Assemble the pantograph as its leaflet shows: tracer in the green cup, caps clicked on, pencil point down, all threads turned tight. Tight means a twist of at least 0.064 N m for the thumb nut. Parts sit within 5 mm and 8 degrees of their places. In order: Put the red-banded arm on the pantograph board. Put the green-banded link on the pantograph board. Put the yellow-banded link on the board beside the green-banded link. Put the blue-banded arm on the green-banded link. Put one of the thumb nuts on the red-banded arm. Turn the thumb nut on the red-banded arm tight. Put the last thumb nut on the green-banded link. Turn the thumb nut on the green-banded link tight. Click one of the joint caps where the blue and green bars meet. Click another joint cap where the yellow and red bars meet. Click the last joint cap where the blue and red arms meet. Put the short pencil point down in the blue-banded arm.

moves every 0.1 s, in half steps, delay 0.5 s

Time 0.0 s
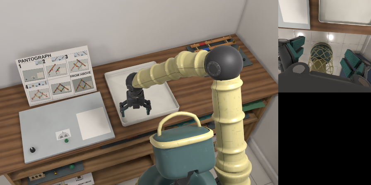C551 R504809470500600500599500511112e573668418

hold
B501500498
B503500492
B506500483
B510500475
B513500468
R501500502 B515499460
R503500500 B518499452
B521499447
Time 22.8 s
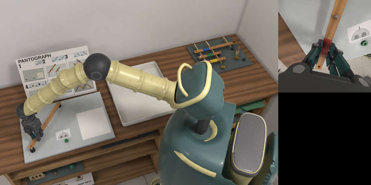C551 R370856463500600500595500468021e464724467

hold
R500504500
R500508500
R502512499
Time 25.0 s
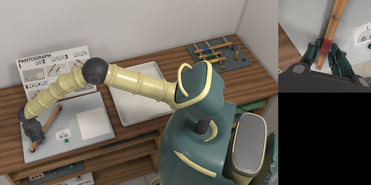C551 R369863463500600500594500467040e462729466

R525448519500498500500e526450520
R550454535
R568468548500496500500
R576478555499496498500
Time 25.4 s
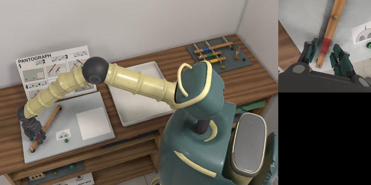C551 R369860463500600500594500467048e463728466

R577486554499496498500
R576490555500496500500
R569490550502496499500e536460540
R560490542500496497500e531468537
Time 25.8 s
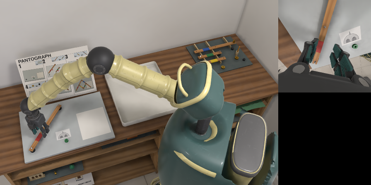C551 R379850470499600501595501469048e471713471

R546494533
R532496525
R522498516
R513496510500498500500
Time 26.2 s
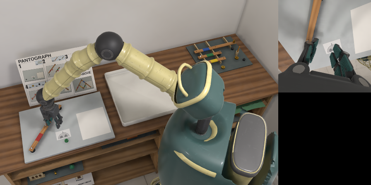C551 R394847481499600500596501471048e477704477

R506498505
hold
hold
hold
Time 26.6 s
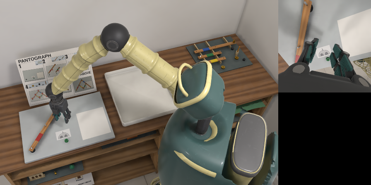C551 R403846487500600500596500473048e483698483

B500500499
B500500492
B500500483
B500500473
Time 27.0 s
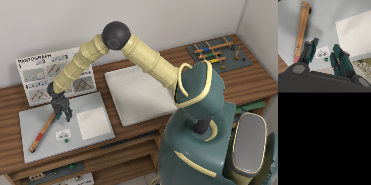C551 R405846488500600500596500474048e484697485

R502500503 B500500464
B500500456
B500500449
R503498500 B500500442
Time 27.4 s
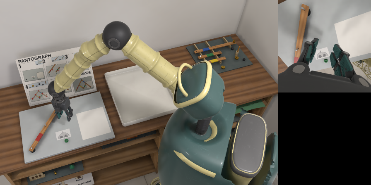C551 R407846493500600500596500471048e486697487

B500500436
R501498502500502500500 B500500431
B500500426
B500500423
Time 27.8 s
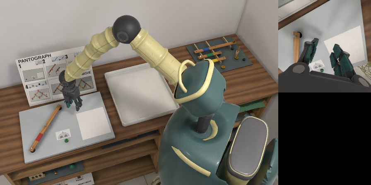C551 R418846511500600500592500461048e495697495

R502500499 B500500421
B500500420
B500500420
B500500421
